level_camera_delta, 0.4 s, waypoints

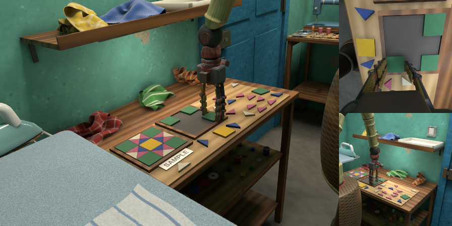R 115 472 973, -1 100 0, -73 0 69, 54. Camera 1273, -4 43 90, 100 9 0

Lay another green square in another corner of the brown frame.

R503500500500500500494
